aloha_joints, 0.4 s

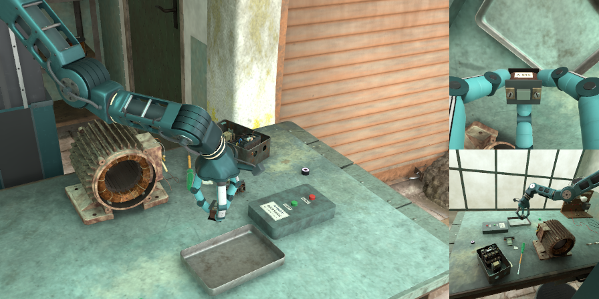R joints -35 37 52 37 -77 106, 474 348 955, 1 -1 -100, 24 -97 2, 31, tips 0 -27 152, 22 13 152, -16 9 152. Torso joints 839. Camera 1283 -87 1626, -76 43 -49, 48 88 2
[-0.604, 0.654, 0.912, 0.650, -1.340, 1.845, 0.21, 0.000, -0.027, 0.152, 0.022, 0.013, 0.152, -0.016, 0.009, 0.152, 0.839]

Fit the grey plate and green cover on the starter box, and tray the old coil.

[-0.575, 0.777, 0.642, 0.610, -1.011, 2.037, 0.11, 0.000, -0.016, 0.148, 0.009, 0.006, 0.146, -0.005, 0.003, 0.146, 0.839]
